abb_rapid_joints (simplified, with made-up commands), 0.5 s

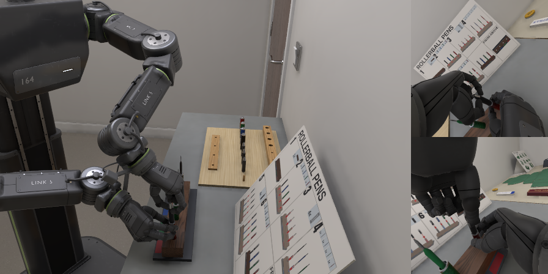R joints 40 31 -76 93 -19 -47 152, 581 -38 72, 49 69 -53, 82 -58 0, 7, tips 13 29 104, 19 48 105, 6 50 105, -9 36 47, -18 35 43. L joints 84 -2 -112 72 50 -80 110, 579 -39 119, 5 6 -100, -91 -41 -7, 0, tips 10 -32 90, 19 -48 93, 6 -38 58, -8 -34 53, -17 -34 47. Torso joints 801. Base. Camera 977 -480 616, -51 73 -46, 81 58 2
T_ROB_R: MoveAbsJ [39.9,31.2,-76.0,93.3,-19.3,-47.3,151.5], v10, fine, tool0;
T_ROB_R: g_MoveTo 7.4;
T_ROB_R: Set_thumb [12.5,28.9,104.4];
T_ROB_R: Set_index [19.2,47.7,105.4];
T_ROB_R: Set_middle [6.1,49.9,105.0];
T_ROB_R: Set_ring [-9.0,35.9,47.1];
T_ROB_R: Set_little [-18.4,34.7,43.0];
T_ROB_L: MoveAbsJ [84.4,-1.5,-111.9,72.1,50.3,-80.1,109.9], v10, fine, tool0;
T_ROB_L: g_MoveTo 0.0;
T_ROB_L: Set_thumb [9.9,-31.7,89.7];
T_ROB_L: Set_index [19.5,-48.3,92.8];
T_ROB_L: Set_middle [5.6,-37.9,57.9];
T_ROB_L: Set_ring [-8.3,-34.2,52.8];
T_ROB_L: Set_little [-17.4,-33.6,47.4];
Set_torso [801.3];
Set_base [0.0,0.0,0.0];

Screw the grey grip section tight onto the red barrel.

T_ROB_R: MoveAbsJ [39.8,31.5,-76.0,93.6,-19.3,-47.3,151.6], v10, fine, tool0;
T_ROB_R: g_MoveTo 0.0;
T_ROB_R: Set_thumb [12.7,44.1,99.3];
T_ROB_R: Set_index [17.6,37.9,101.4];
T_ROB_R: Set_middle [5.3,42.1,101.3];
T_ROB_R: Set_ring [-9.2,36.1,47.0];
T_ROB_R: Set_little [-18.1,34.7,43.0];
T_ROB_L: MoveAbsJ [84.3,-1.5,-112.0,72.1,50.4,-80.1,109.9], v10, fine, tool0;
T_ROB_L: g_MoveTo 1.1;
T_ROB_L: Set_thumb [4.8,-29.2,89.5];
T_ROB_L: Set_index [24.7,-49.8,91.9];
T_ROB_L: Set_middle [5.6,-37.8,57.7];
T_ROB_L: Set_ring [-8.4,-34.2,52.7];
T_ROB_L: Set_little [-17.0,-33.6,47.5];
Set_base [0.1,0.0,0.0];
